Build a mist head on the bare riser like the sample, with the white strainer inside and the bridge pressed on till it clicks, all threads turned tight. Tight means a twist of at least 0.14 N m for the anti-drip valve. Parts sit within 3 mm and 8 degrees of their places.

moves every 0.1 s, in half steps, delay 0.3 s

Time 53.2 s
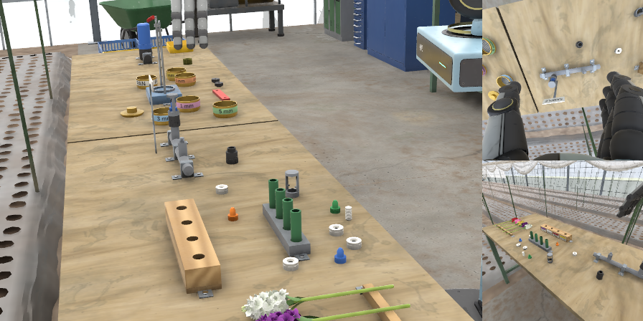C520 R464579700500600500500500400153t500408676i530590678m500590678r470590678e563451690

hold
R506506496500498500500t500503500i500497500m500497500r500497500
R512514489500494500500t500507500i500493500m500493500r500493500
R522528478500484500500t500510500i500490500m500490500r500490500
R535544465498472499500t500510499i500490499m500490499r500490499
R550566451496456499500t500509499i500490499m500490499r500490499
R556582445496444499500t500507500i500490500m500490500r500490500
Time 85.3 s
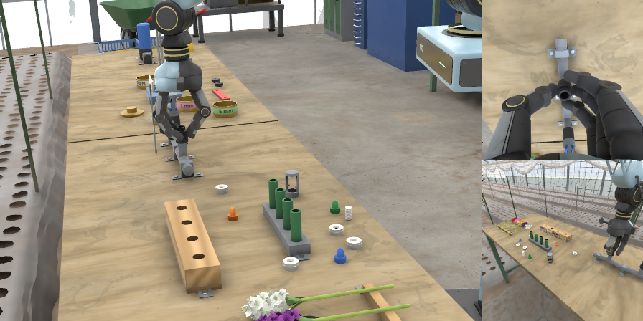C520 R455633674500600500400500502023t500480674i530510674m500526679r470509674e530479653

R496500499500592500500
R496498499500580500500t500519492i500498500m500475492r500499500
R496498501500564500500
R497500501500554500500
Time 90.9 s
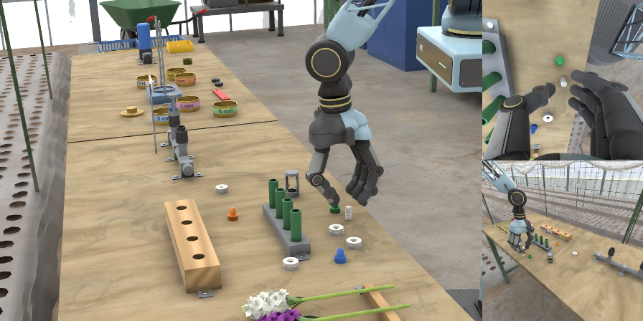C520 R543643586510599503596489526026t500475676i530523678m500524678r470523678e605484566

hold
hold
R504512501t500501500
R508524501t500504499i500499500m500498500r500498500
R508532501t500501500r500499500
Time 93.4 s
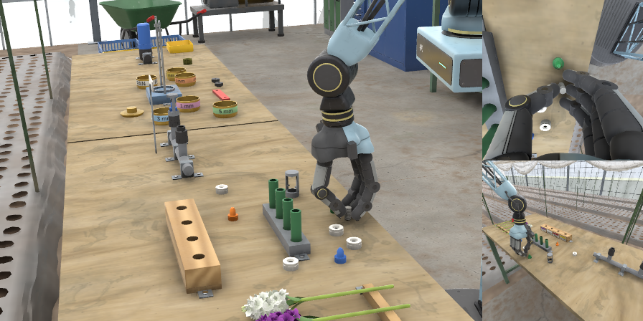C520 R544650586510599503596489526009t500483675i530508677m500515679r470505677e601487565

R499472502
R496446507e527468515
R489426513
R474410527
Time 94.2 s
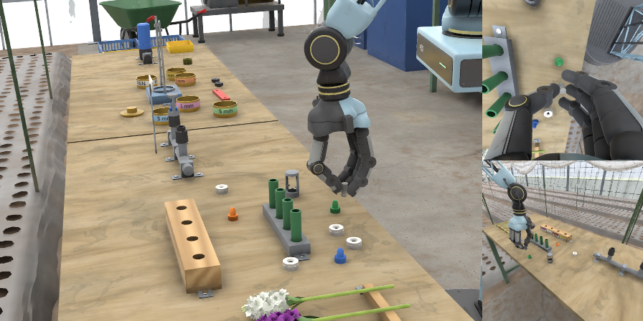C520 R542635588510599502596490526009t500483675i530507676m500515678r470503677e607478570

R413482591
R413490591
R413490591
R413490591502500501500
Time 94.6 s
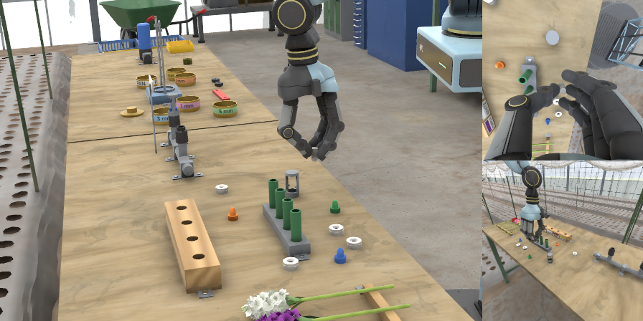C520 R527623603510599502596489526009t500483675i530506676m500515678r470503677e598472578

R414490592
R415490590
R413488591e420526537
R413490591e420530538
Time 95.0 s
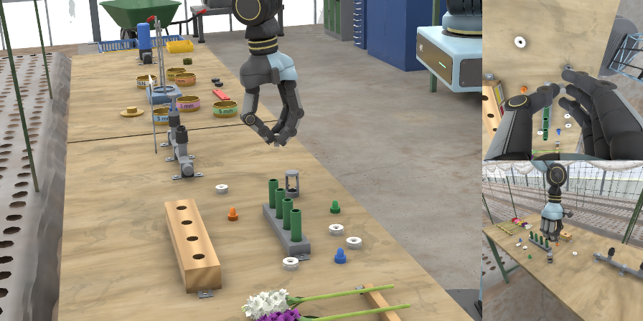C520 R509620622511599503596489526009t500483675i530506676m500515678r470503677e579475583

R413492589e422530545
R415490590e424528551
R414490592e425530553
R413490589e427532556
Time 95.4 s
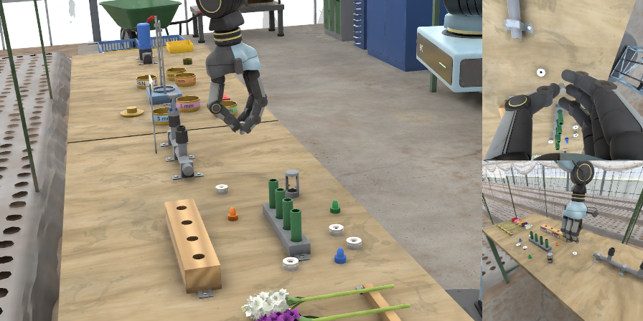C520 R490618640511599503596489526009t500483675i530506676m500515678r470503677e562481591

R416490588e430534557
R425490578
R438492566
R457496547
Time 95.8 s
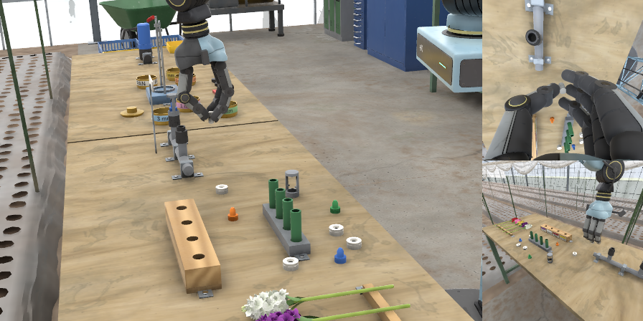C520 R472616658511599503596489526009t500483675i530506676m500515678r470503677e546487602

R473498529
R487498513
R497498503
hold
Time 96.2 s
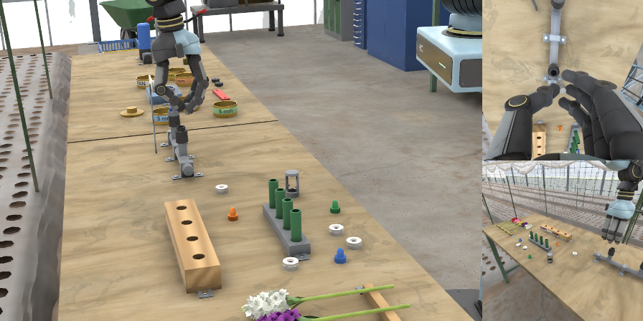C520 R458615672511599503596489526009t500483675i530506676m500515678r470503677e535493612

hold
hold
hold
hold
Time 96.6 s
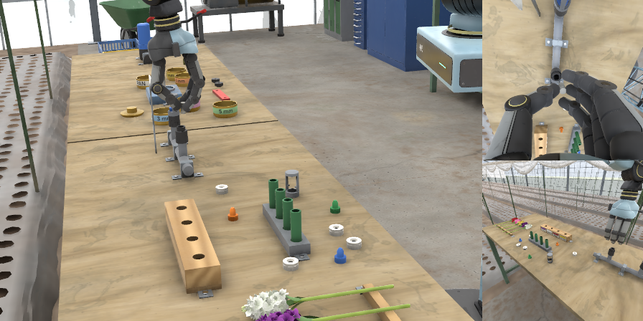C520 R457615674510599503596489526009t500483675i530506676m500515678r470503677e534493613

R496508501501500498500
R491516501501500496500t500504499m500492497
R485528501504500495500
R485532501504500495500
R490530499
R496522501
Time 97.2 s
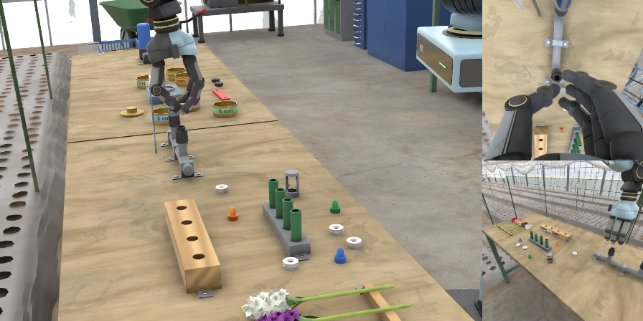C520 R456616674512599504596488526009t500483675i530506676m500515678r470503677e533495613

R500516500
R502516501
R502516501
R499514502
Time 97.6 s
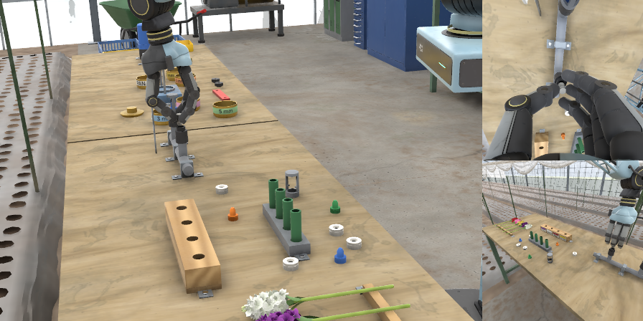C520 R454622674514599505595485526009t500483675i530506676m500515678r470503677e529501613

R500508500
hold
hold
hold
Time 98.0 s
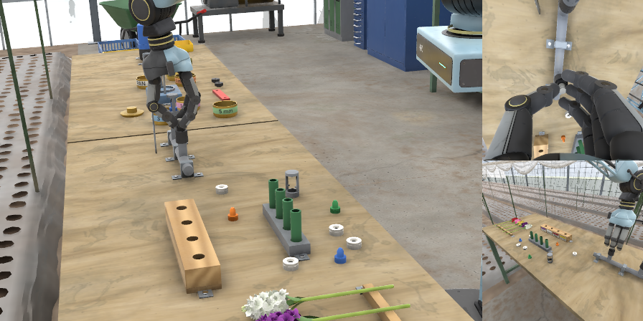C520 R454625674514599505596485526009t500483675i530506676m500515678r470503677e528503613

Rt500504499m500494498
R500498500t500501500m500498500
Rt500499500m500501500
Ri500501500r500501500
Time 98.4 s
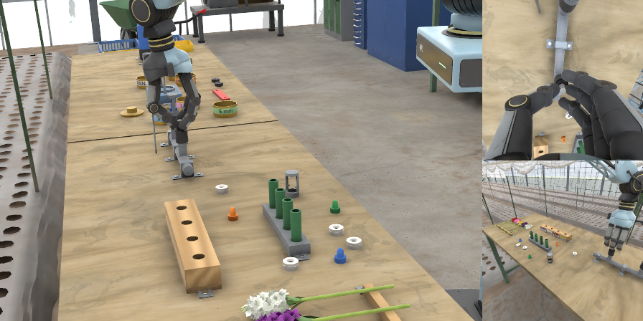C520 R454626674514599505596485526009t500483675i530506676m500515678r470503677e528502613

Ri500502500m500501499r500502500
Rt500499500
Rt500496500i500504500m500503500r500504500
Rt500493500i500510501m500506500r500510501
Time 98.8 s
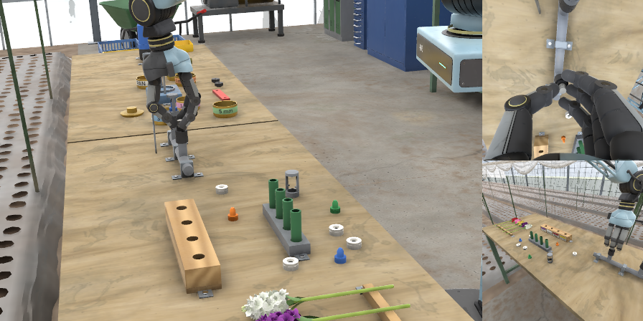C520 R454625674514599505596485526012t500482676i530507676m500516679r470503677e529502613

Rt500492500i500513501m500506500r500515501
R499496502t500499500i500506501m500499500r500510501
R500486500t500498500i500505501m500501500r500508501
R503474497t500496500i500506501m500503500r500508501e509490492
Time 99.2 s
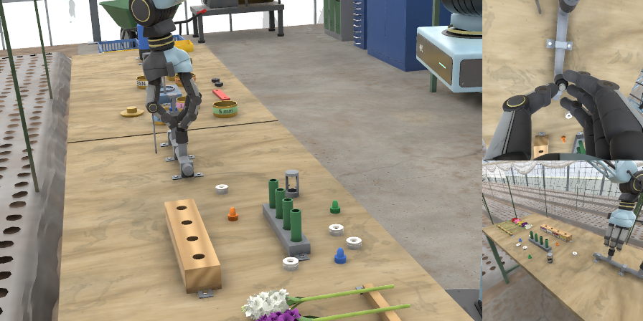C520 R454625674514599505596485526018t500478676i530511677m500519678r470508677e529502613

R514462477500496500500t500497500
R529460453500494500500r500504500
R546474420500490500500t500501500
R558496401500488500500t500501500
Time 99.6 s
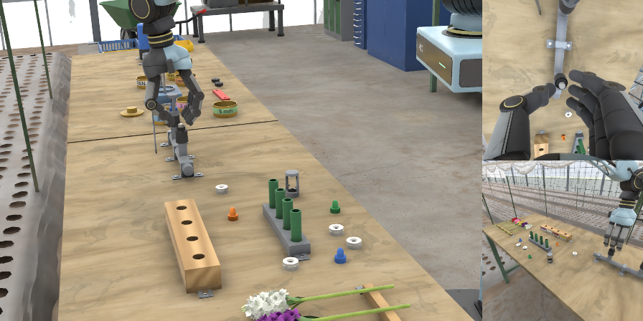C520 R454623674514599505596485526024t500474676i530521678m500522678r470520678e529501613

R564508391500486500500
R565510389500486500500e571476433
R565508389500484500500e572478436
R565510389498484499500e572478442
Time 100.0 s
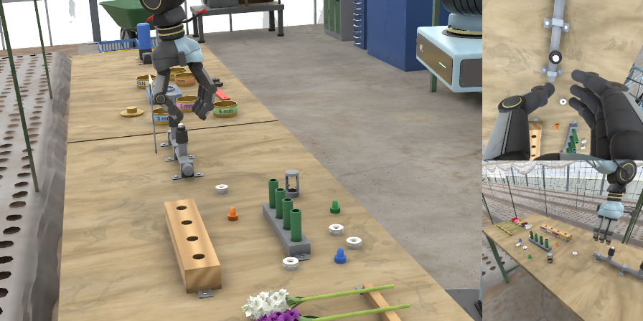C520 R463618659513599506594486532028t500473676i530524678m500524678r470524678e540493604

R565510389498482499500
R566510391498482499500
R565510389497482501500
R565510389497482501500
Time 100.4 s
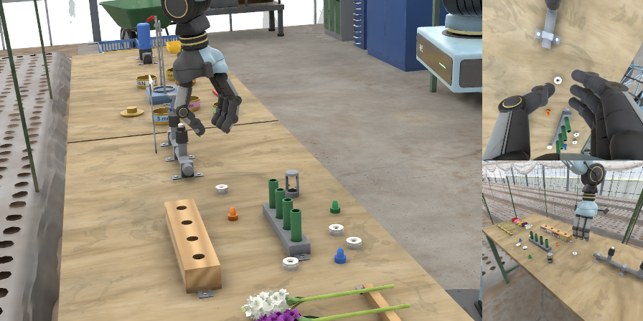C520 R476620636511599507590487542028t500473676i530524678m500524678r470524678e556487591

R565510389500482500500e573490457
R565508389500482500500e575494458
R566510391498482499500e573494463
R566510391497482501500
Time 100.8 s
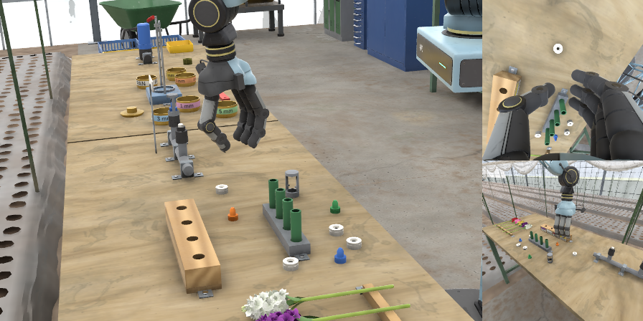C520 R491622614509599507584488554028t500473676i530524678m500524678r470524678e571483582

R564510391497482501500
R565510389498482499500
R564510391498484499500
R564510391498484499500
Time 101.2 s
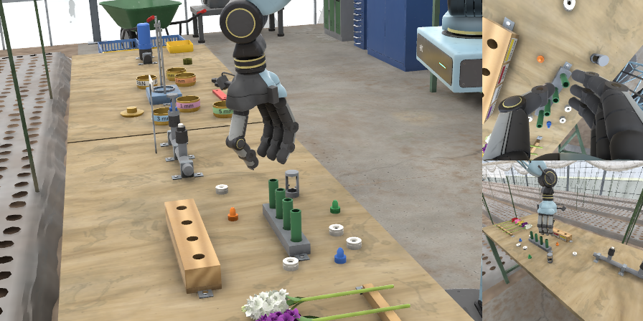C520 R506624588507599508575489565028t500473676i530524678m500524678r470524678e591481573

R565510389497484501500e564510473
R564512391497484501500e562514472
R563522394498486499500e554522472
R558538401498488499500
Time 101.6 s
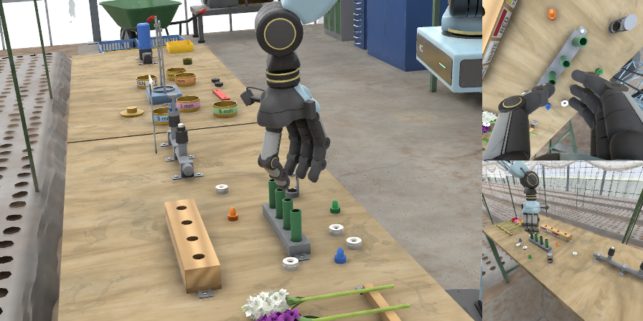C520 R518626568507599508567490573028t500473676i530524678m500524678r470524678e600482569

R543558428498490499500
R527570456497492501500
R511560480
R504540495
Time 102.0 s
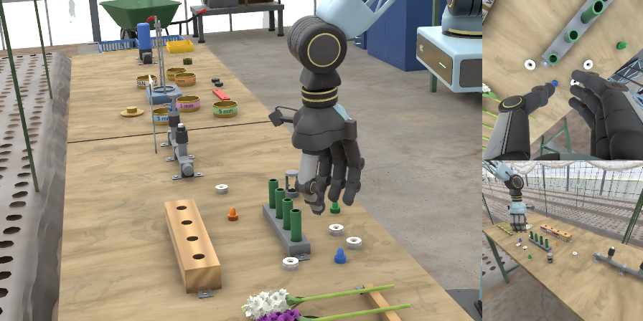C520 R532631547506600508560490580028t500473676i530524678m500524678r470524678e612487563

R499518502498500499500
R499506502
hold
hold
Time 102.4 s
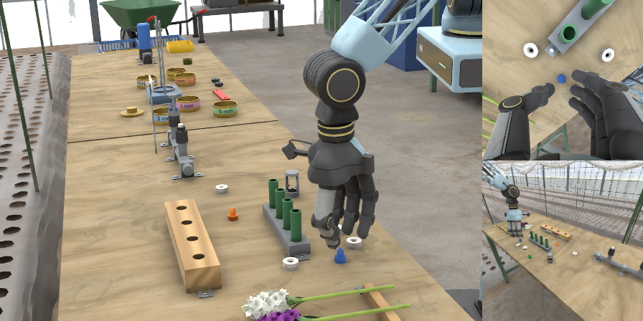C520 R535643540505600508557491582028t500473676i530524678m500524678r470524678e612494559

hold
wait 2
R499514502t500503500i500497500m500497500r500497500
R499528502t500502500i500498500m500498500r500499500
R499534502t500501500r500499500
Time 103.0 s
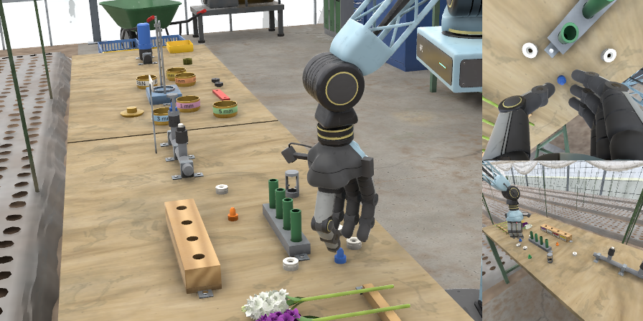C520 R535644541505600507557491582028t500473676i530524678m500524678r470524678e611494559

R498530499t500503500i500496500m500496500r500497500
R500520500t500504500i500494500m500495500r500495500
Rt500504500m500495500r500495500
Rt500504500i500494500m500495500r500495500
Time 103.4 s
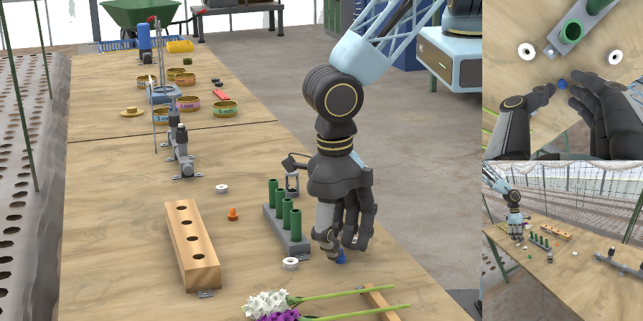C520 R535649541505600507557491582024t500475676i530522678m500522678r470523678e609497557

Rt500504500i500494500m500495500r500495500
Rt500504500i500494500m500495500r500495500
Rt500504501i500494500m500495500r500495500
Rt500499500i500494500m500499500r500495500
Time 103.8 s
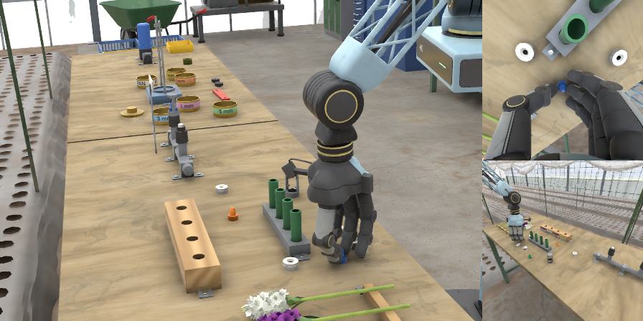C520 R535651541505600507557491582014t500480676i530516678m500516678r470517678e608498557

Rr500495500
Rr500495500
Rt500505499i500499499m500496499r500500499
Rt500508498i500498499m500495499r500500499
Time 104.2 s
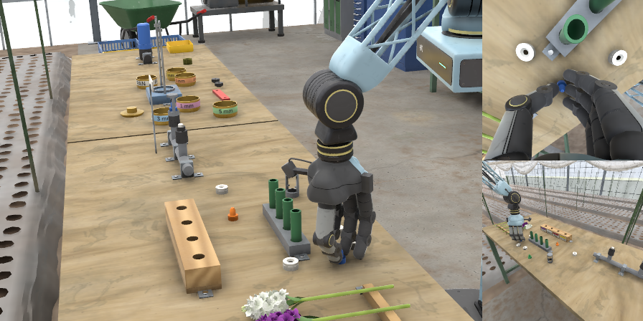C520 R535651541505600507557491582010t500481676i530509679m500514679r470511678e608498557

Rt500510497i500497498m500494498r500499499
R499498502
R499486502m500492497
R499470502e513486504
R497444508t500506498
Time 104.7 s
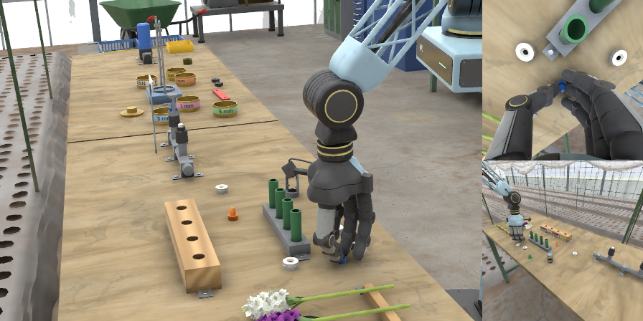C520 R535651541505600507557491582008t500484675i530505677m500515679r470508677e608498557

R492422516
R479406537
R467404561
R453424583
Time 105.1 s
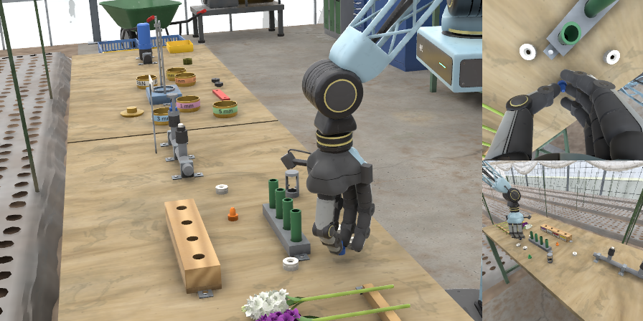C520 R535645541505600507557491582008t500484675i530504677m500515679r470507677e610495558

R444448599e467462535
R440470609
R438482610
R437490614
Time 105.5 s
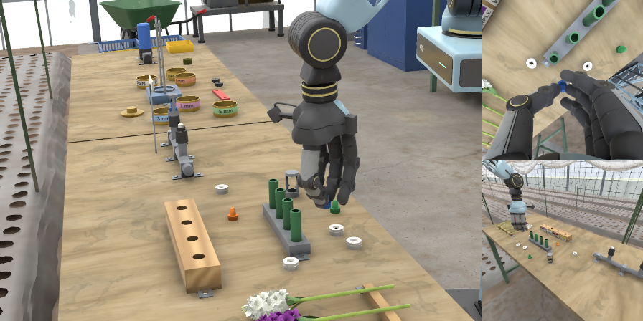C520 R528626552505600506557492582008t500484675i530504676m500515679r470507677e609481567

R437492614
R439492614
R437492614
R437490614e434500533
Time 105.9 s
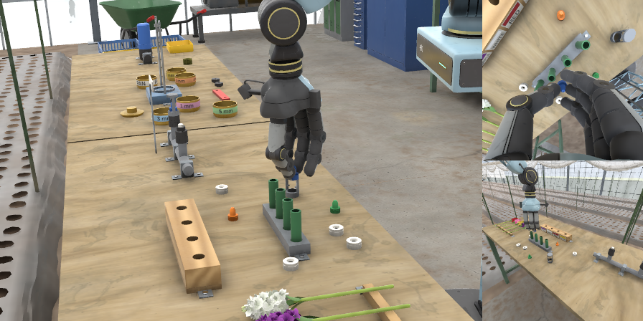C520 R515622575505600507557492582008t500484675i530504676m500515679r470507677e598476574

R437490614
R437492612
R437492614
R437492614
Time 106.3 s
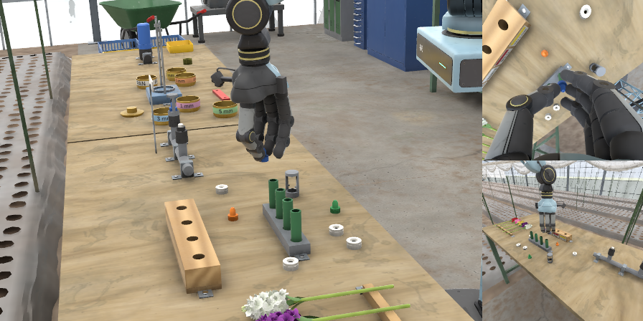C520 R502620598505600507557492582008t500484675i530504676m500515679r470507677e583475582

R439490613
R439492613e435514544
R437492612i500499500m500490496
R437492612
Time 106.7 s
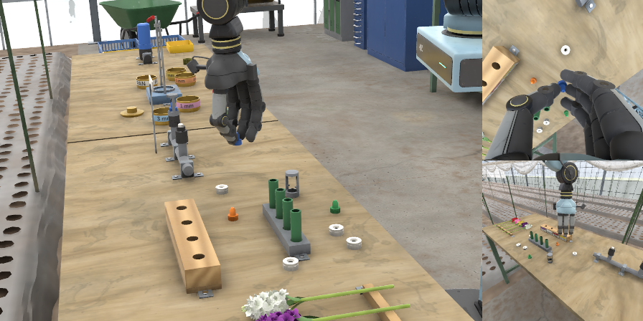C520 R488619621505600507557492582008t500484675i530504676m500515679r470507677e569475591

R437490614
R439490614
R440492611
R446492600502500501500
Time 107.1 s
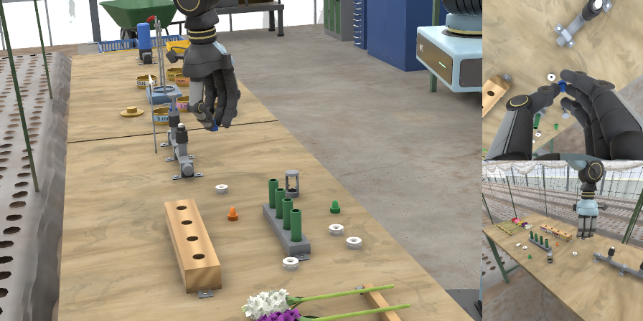C520 R475617644505600507557491582008t500484676i530504676m500515679r470507677e554478601

R454492586e456526544
R468496559
R480498535
R490498516
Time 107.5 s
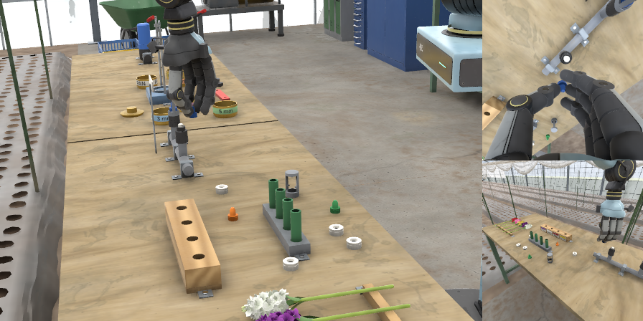C520 R462615667506600507557491582008t500484676i530503676m500515679r470507677e541482614

hold
hold
hold
hold
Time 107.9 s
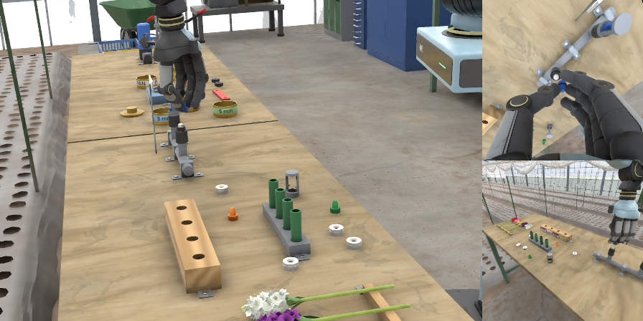C520 R457614676505600507557491582008t500484676i530503676m500515679r470507677e537485619

hold
hold
R497506497
R494516494
R491528491502500501500
